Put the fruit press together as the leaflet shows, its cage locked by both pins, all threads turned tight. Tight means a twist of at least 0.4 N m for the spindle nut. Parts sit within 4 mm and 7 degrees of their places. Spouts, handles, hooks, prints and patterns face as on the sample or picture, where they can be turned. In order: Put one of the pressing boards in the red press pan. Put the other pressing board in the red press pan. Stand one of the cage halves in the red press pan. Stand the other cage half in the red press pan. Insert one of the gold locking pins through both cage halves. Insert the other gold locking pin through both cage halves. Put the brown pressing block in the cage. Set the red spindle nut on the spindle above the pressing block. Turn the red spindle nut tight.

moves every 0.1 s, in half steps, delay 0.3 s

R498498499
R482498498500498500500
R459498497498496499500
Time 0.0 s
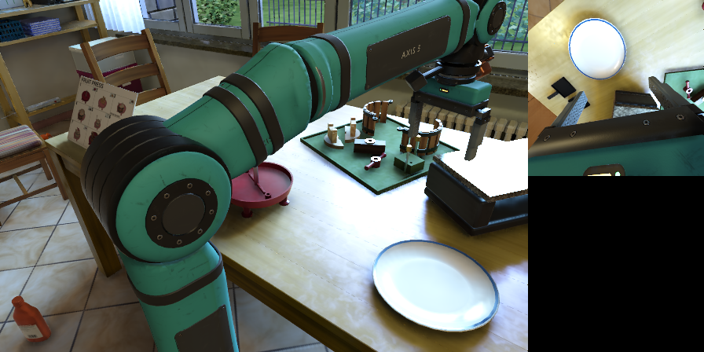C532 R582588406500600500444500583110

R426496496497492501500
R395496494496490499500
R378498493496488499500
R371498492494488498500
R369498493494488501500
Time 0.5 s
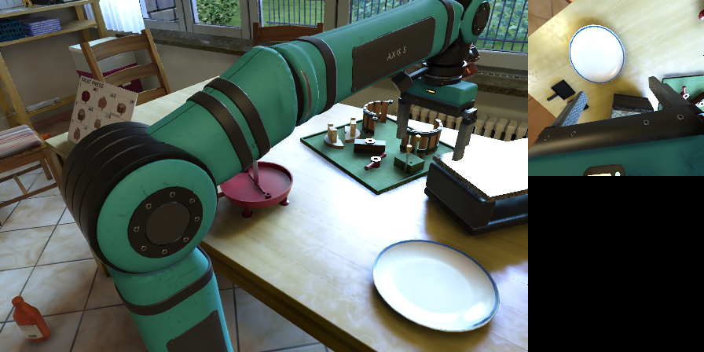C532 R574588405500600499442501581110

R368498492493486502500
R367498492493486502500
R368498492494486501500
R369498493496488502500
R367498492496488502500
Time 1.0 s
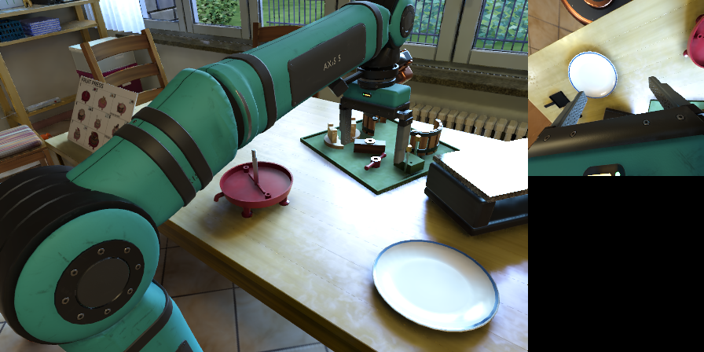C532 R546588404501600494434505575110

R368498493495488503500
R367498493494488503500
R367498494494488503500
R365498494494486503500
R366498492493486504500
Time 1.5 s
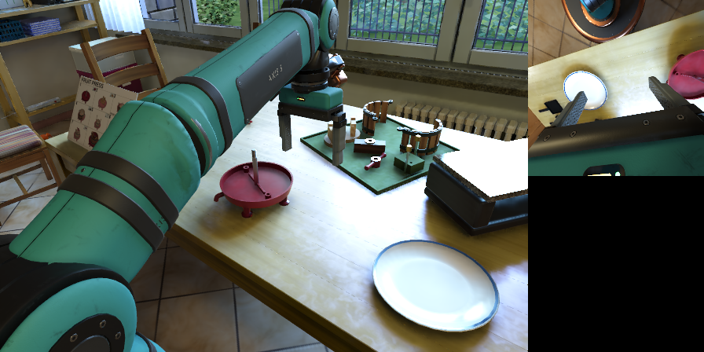C532 R517588403502599489427509568110

R366498493493488504500
R366498494493488504500
R366498496494488503500
R366498494493486504500
R364498494494488505500
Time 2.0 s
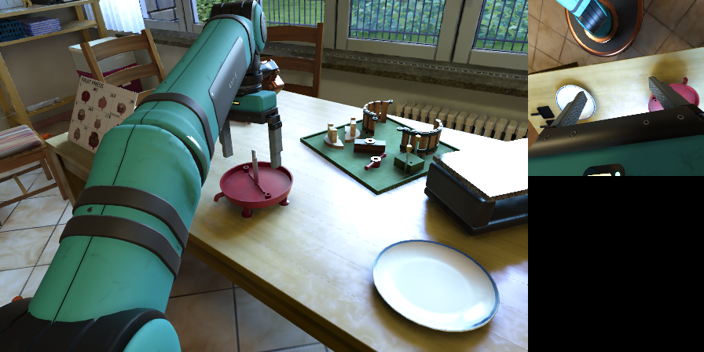C532 R488588401502599485420511560110

R371498494494488505500
R381498494495490504500
R402498496495492504500
R428498498495494504500
R455498498
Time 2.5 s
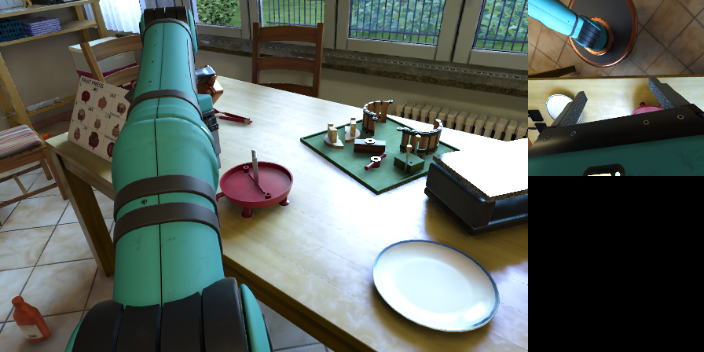C532 R460588400503598480415513551110

hold
hold
hold
hold
hold
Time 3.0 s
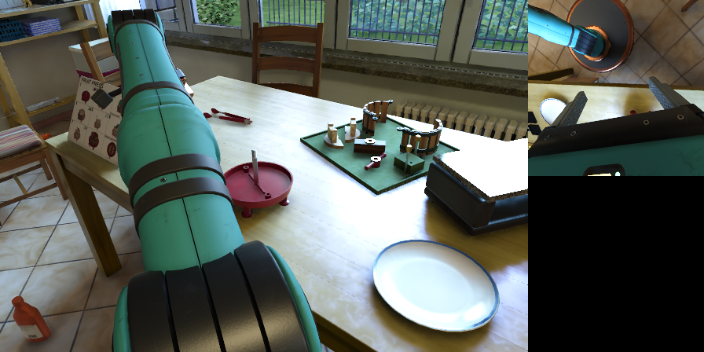C532 R448588399502598478413513547110

hold
R497498497
hold
hold
R497498500
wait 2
R512504518502502499474
R529512541503506497500
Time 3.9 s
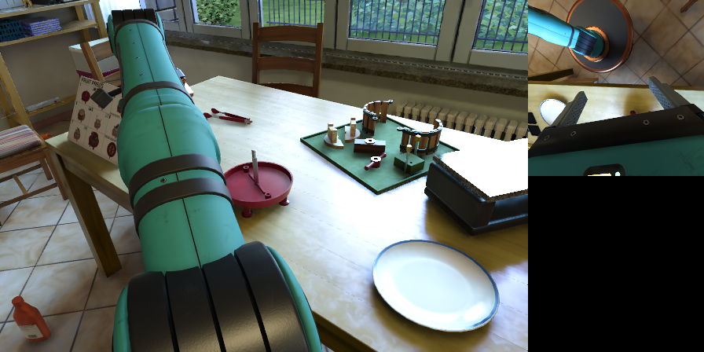C532 R448588399502598478413512548110

R547524570503512497500
R562530589505516496500
R569536602505518496500
R573536604504518496500
R575536606504518496500
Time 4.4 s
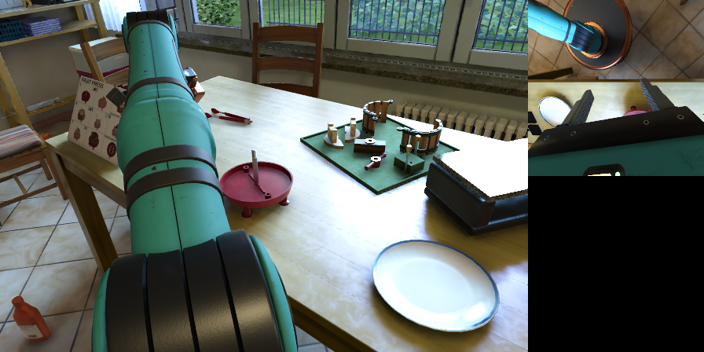C532 R453590407502598479415512552084

R576536605506518494500
R574536605507520496500
R574536605507520496500
R574534606507520495500
R574536605505518497500
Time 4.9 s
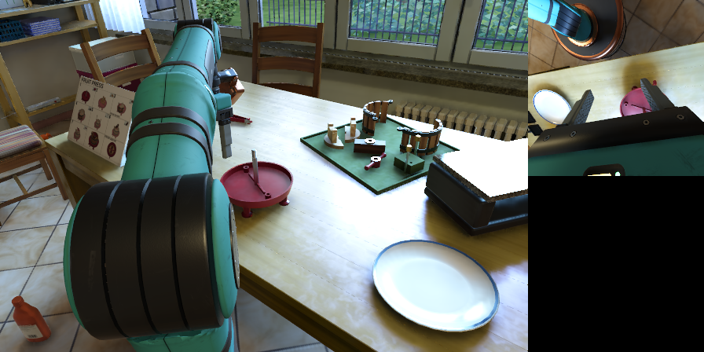C532 R470599431501598482424513563084

R573536606505518497500
R573536605505518496500
R574534605506518495500
R574534604505518496500
R574534604507520497500
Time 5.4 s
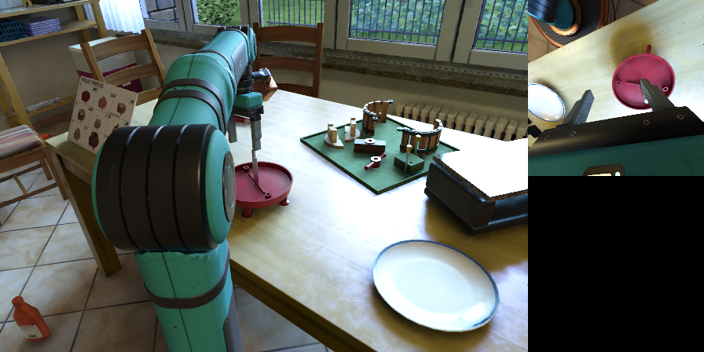C532 R486607454501599485434511574084

R574536606507520497500
R574536604507518497500
R573534605506518497500
R572534604505518498500
R574534605505520498500
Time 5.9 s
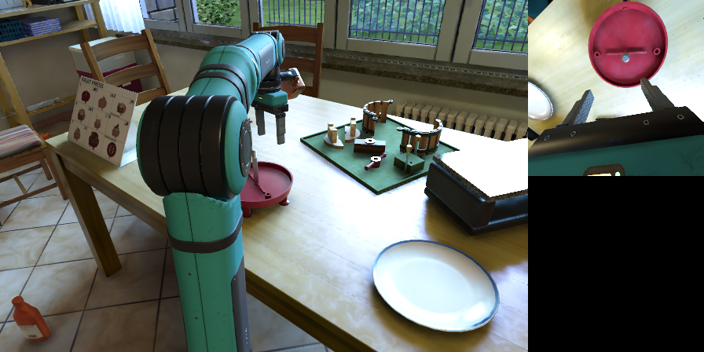C532 R502615477501599489446510583084

R573534604505520498500
R573534604505518498500
R573534603505518498500
R573534603505518498500
R574534603505520498500
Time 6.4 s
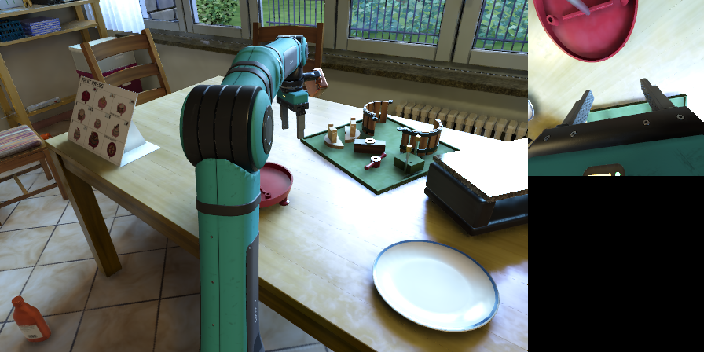C532 R518623501500600492459507591084

R574534602505520498500
R574534604505518497500
R574534605506518500500
R573534605506518500500
R572534602506518499500
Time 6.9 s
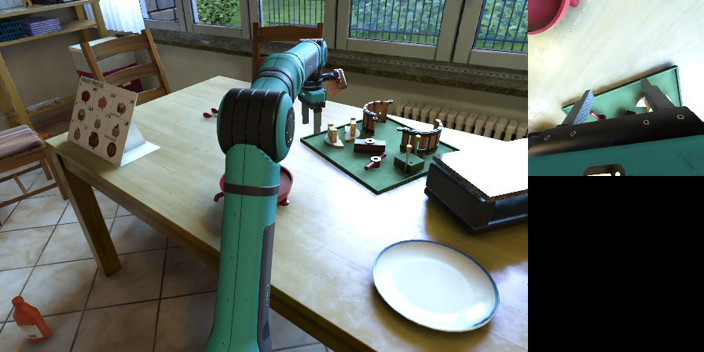C532 R535631524501600495472505596084

R568532594504518499500
R562528585504516499500
R546520566504512501500
R530514544504508501500
R516504522
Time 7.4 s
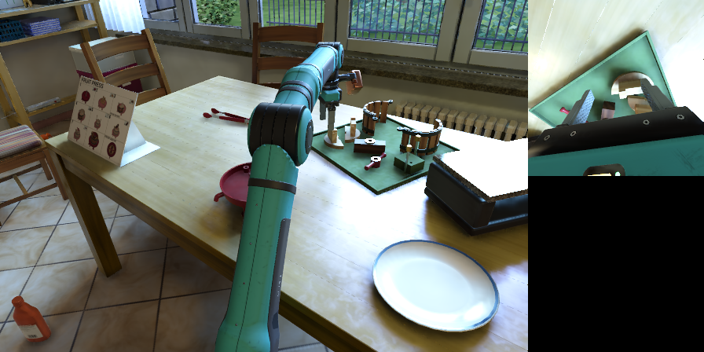C532 R551639547500600498486502599084

hold
hold
hold
hold
hold
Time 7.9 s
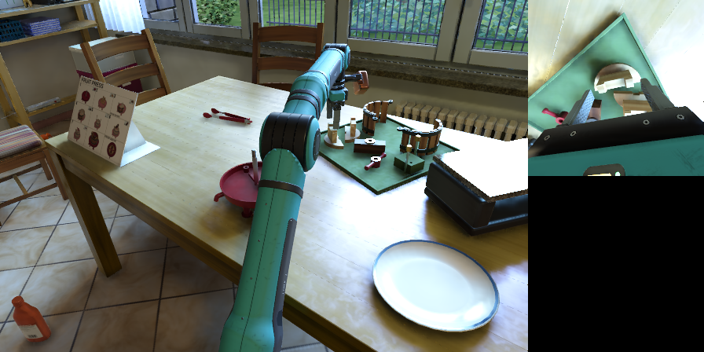C532 R556642555500600500490500600084

R500496496
R500494496
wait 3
R498518496
R499538494500502500500
R499546494
R498540496
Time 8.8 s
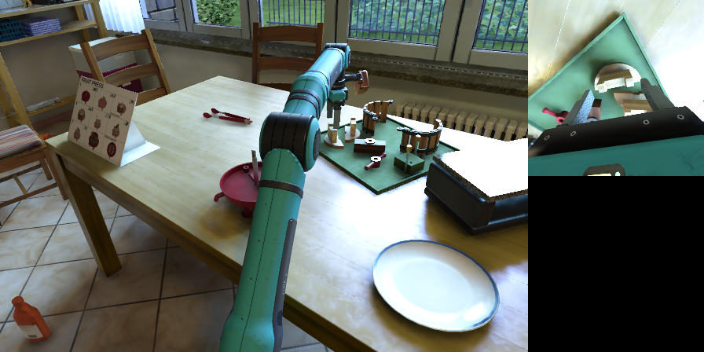C532 R556642555500600500490500600084

R498522498
hold
hold
R500498496500500500472
hold
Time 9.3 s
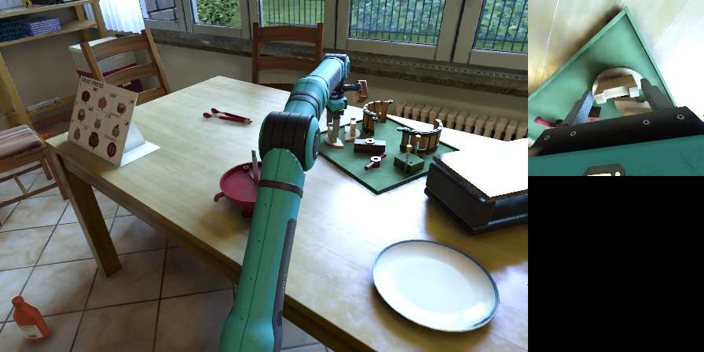C532 R556650555500600500491500600084

hold
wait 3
R496474496
R491448491
R473422469500496500500
R452414448500494500500
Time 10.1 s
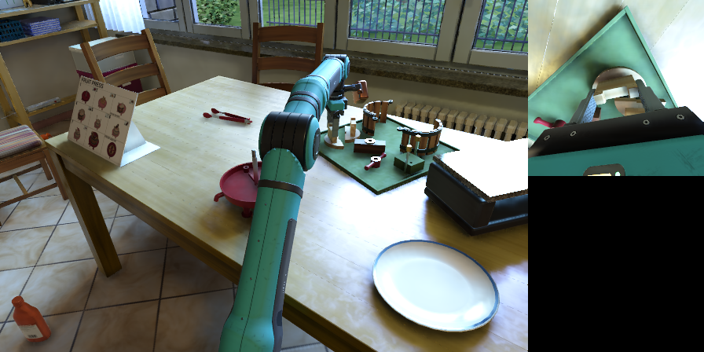C532 R556650554500600500491500600067

R435420426500492500500
R424428416500492500500
R420440410500490500500
R419444409500490500500
R417448407500490500500
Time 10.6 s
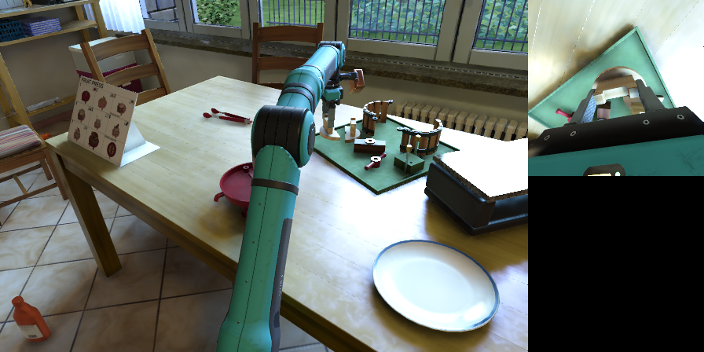C532 R549637547500600500488500599067

R416448407500490500500
R417448408500490500500
R416448408500490500500
R418448407500490500500
R417448407500490500500
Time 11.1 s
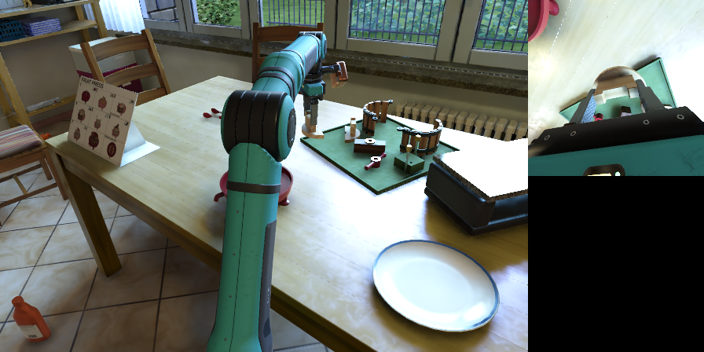C532 R531625528500600500481500598067

R418448407500490502500
R417448407499490502500
R418448408500490500500
R417448407500490500500
R416448407500490500500
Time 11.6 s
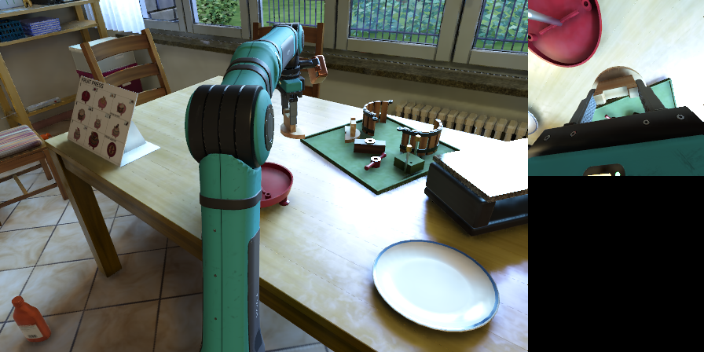C532 R515616510501600500474500597067

R417450407499490502500
R415458404499490502500
R416472405500492500500
R422510412500492500500
R433548426500492500500
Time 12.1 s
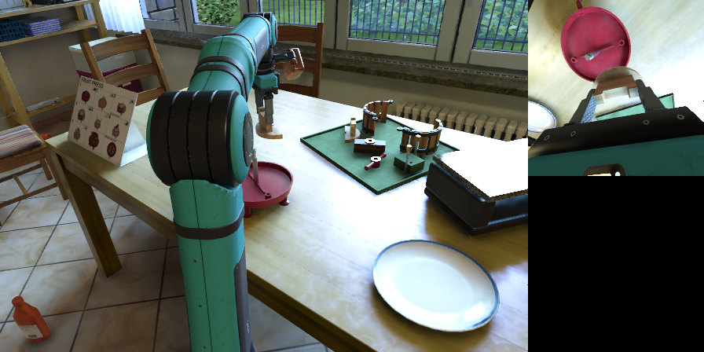C532 R495604488501600501466500594067

R454590448
R474610469
R490614487
R496604494
R499580497
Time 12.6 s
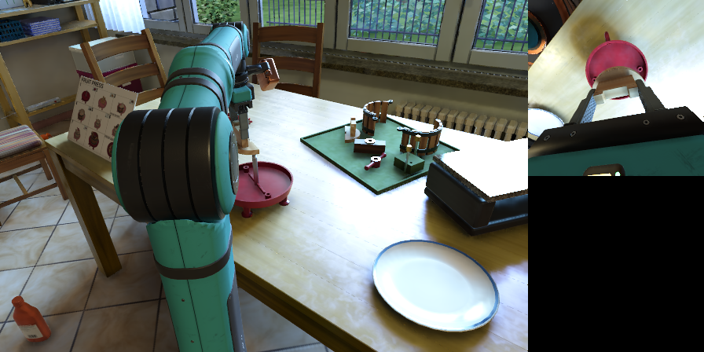C532 R479609471501600501461500592067

R500552496
R500526496
hold
hold
hold
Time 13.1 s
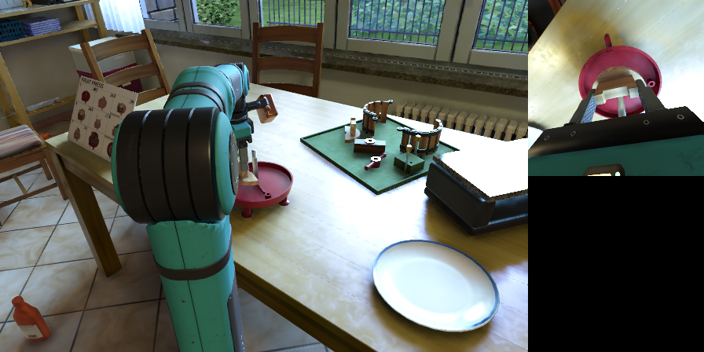C532 R478630470500600500460500592067

R506508501500498500500
R511520505
R515532506
R513532506
R508528501
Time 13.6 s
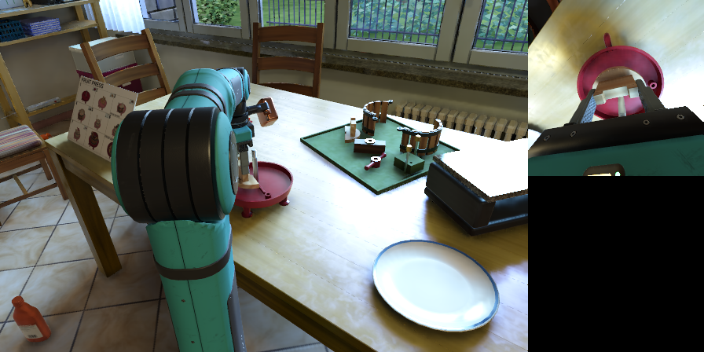C532 R478632469500600500460500592067

R504520500
R501512498
hold
R499500497500500500500
hold
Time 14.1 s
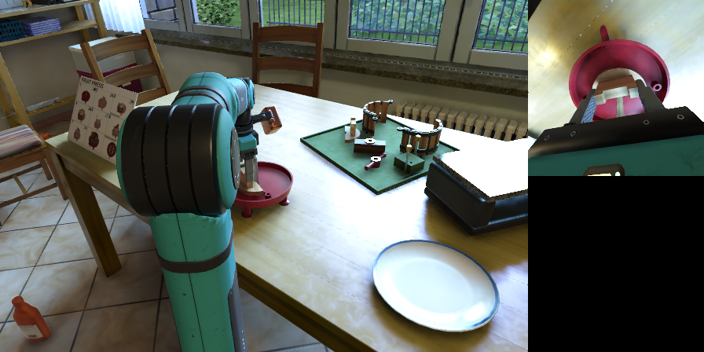C532 R481639471500600500460500592067

hold
R500502496500500500513
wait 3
R501482498
R501458498
R504428502500498500500
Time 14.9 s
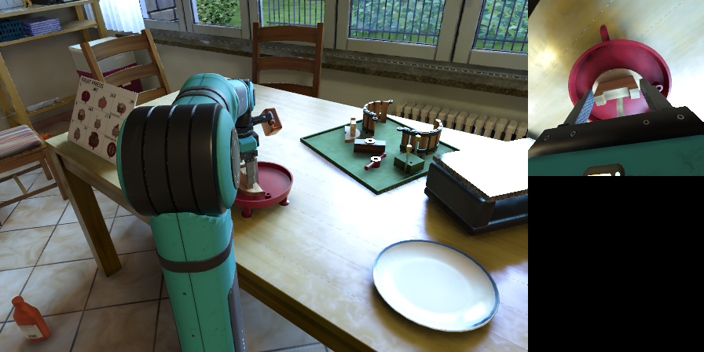C532 R481640471500600500460500591080

R511402509500496500500
R530396526502490501500
R556412552503484499500
R577446572504478500500
R590480584504474497500
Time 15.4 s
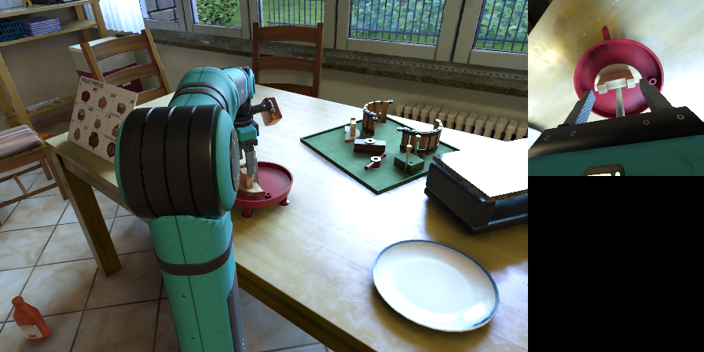C532 R481632471500600500459500591080

R595504588505472498460
R596516588506470499460
R598522587507472497466
R598524586505472496500
R597524586505472497500
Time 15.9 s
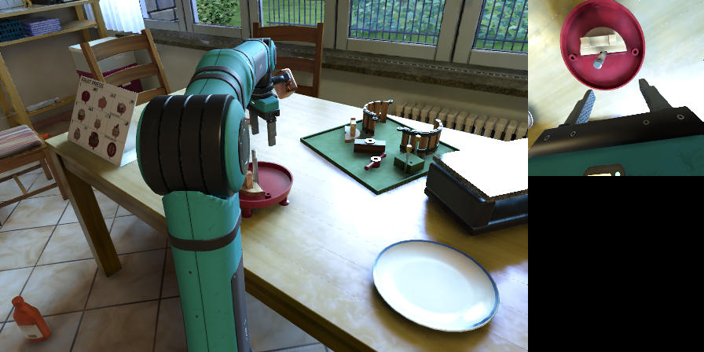C532 R497619486500600502445498583068

R598524589506472497500
R596524588507472496500
R596524589506472495500
R596524588506472495500
R595524588505472497500
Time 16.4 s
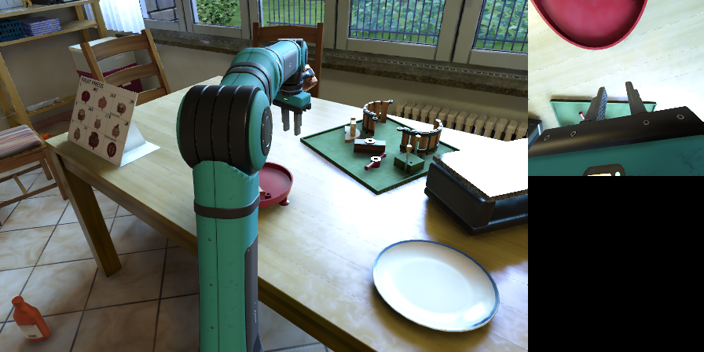C532 R517624504501600506429496571034

R597524587504472495500
R597524587504472495500
R597524588506472495500
R595524587507472495500
R596524586506472494500
